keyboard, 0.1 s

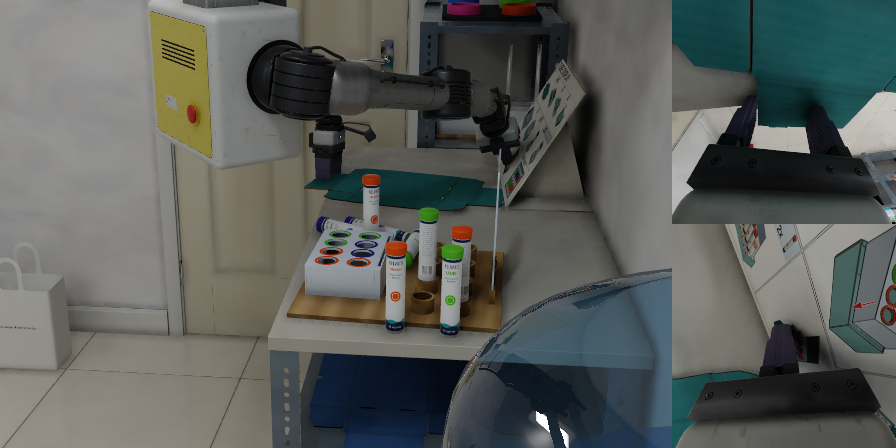R 412 611 2191, 38 82 43, 92 -27 -29, 0. L -21 651 2205, -3 99 -11, -33 -11 -94, 62. Base. Camera 1528, 0 34 94, 100 0 0

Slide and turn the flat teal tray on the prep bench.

R> z3 L> a1 s2 x2
